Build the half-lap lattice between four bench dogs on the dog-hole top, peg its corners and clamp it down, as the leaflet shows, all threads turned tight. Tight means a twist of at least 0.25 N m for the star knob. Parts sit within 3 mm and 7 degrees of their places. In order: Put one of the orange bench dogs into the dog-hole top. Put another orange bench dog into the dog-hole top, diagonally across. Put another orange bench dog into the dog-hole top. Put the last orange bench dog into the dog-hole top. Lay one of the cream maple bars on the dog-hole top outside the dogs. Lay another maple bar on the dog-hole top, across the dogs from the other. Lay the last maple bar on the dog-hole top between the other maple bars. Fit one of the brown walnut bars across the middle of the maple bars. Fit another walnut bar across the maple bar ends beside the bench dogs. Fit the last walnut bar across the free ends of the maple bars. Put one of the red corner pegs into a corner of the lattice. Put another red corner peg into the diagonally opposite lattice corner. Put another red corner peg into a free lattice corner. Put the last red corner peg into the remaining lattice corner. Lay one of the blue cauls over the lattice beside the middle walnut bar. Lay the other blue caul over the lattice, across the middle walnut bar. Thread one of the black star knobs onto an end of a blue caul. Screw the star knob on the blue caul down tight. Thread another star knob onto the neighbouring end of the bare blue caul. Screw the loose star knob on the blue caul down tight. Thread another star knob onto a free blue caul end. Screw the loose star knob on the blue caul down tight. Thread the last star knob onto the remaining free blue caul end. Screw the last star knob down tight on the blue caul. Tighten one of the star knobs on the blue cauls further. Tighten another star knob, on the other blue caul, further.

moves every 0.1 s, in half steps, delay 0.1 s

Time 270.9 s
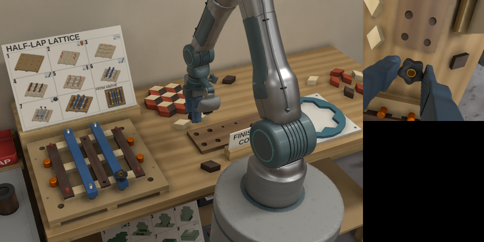C538 R515735557501600501545500411038e542591515

R399498413499422502500
R398500413499420502500
R395500414499420501500
R396500415497420502500
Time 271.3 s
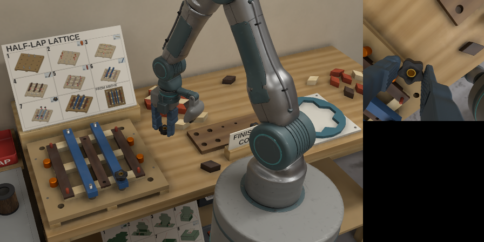C538 R493735539501600501587500451038e531590505

R396498414496420502500
R398498413499420502500
R397500413498420502500
R399500414498420502500
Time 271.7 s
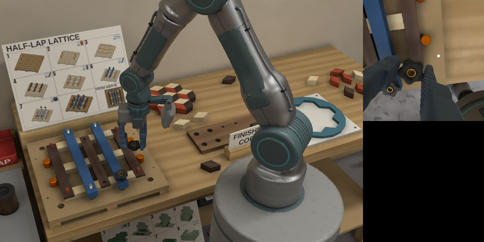C538 R471735521501600501600499509038e520592496

R398504416498422502500
R401508417497424501500
R412518425499432502500
R428526439499444502500
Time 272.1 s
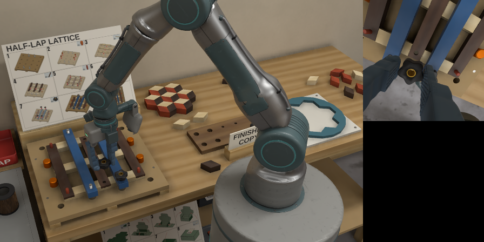C538 R449736503501600500579499561038e508597487

R456530462499464502500
R481528482499482501500
R495516494
hold
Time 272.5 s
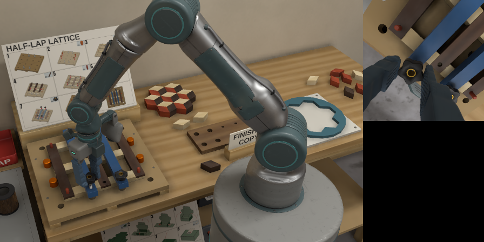C538 R441743496501600500562499578038e500604484

hold
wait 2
R503498500
R506498501
hold
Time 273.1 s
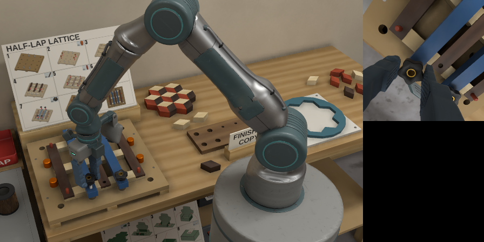C538 R441743496500600500563500578038e499604484

hold
R503496500
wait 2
R502500499500500503500
R502504499
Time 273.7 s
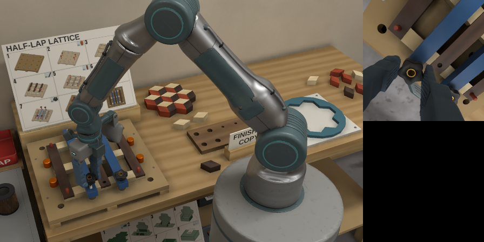C538 R441743496500600500563500578038e499604484

R504506499
R504508499
R503508500
R502508499
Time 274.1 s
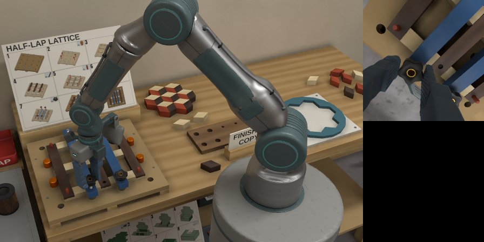C538 R441745496499600500563501578038e499605484

R502508499
R502508499
hold
hold
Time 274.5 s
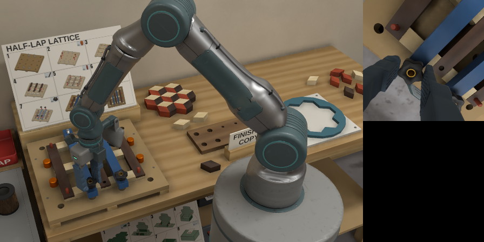C538 R441747496500600500563500578038e497606484

R508500494500546500500
R513500487500592500504
R511500483500610500500
R507500481500612500500
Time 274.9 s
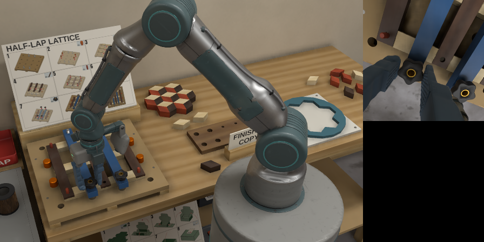C538 R443747495499600500589500545038e498606484

R503500480497612501500
R499500480498612502500
R495500480498612502500
R493500481499612502500
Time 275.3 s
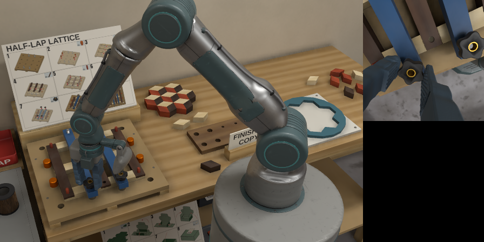C538 R443747491500600501593500464038e498605481

R487500484499612503500
R486500486498612501500
R484500492499612502500
R482500495499612502500
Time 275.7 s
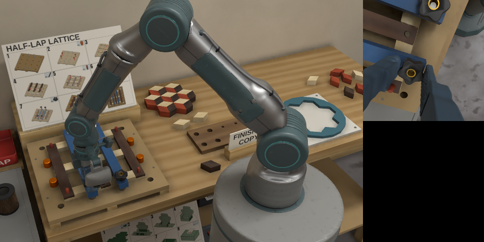C538 R440747488501600500536500407038e496606480

R482500499499612502500
R482500503500612502500
R483500507501612504500
R485500510501612502500
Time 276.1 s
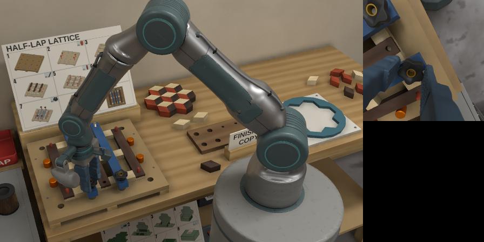C538 R437747488501600500465500406038e494608480

R487500513501612502500
R490500515501612501500
R495500518502612501500
R499500519502612501500
